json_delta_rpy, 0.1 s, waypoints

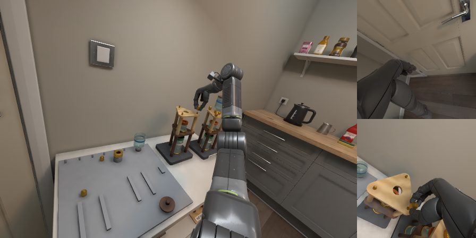R 279 -773 311, 0 0 -100, 87 -50 0, 9, tips 15 33 124, 25 57 126, 6 57 125, -10 43 56, -22 42 51. L 568 79 383, 0 0 -100, -100 0 0, 96, tips 15 12 123, 21 -106 124, 4 -106 125, -13 -107 122, -28 -104 102. Base. Head -68 17. Camera 162 -90 497, 27 -89 -38, -90 -37 23

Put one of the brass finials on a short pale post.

{"right": {"position": {"x": -1.6, "y": -0.8, "z": -1.5}, "rotation": {"roll": 0.4, "pitch": -0.9, "yaw": 0.0}, "grip": 0.00, "thumb": {"thumb_x": 2.3, "thumb_y": 11.1, "thumb_z": -3.1}, "index": {"index_x": -1.8, "index_y": -7.2, "index_z": -2.4}, "middle": {"middle_x": -0.3, "middle_y": -3.5, "middle_z": -1.7}, "ring": {"ring_x": -0.3, "ring_y": -0.5, "ring_z": -0.4}, "little": {"little_x": 0.6, "little_y": -0.8, "little_z": 0.5}}, "left": {"position": {"x": 0.2, "y": -0.5, "z": -0.5}, "rotation": {"roll": 0.0, "pitch": 0.0, "yaw": 0.1}}, "base": {"forward": -0.4, "left": 0.0, "turn_left": 0.0}, "head": {"pan": 0.2, "tilt": 0.0}}
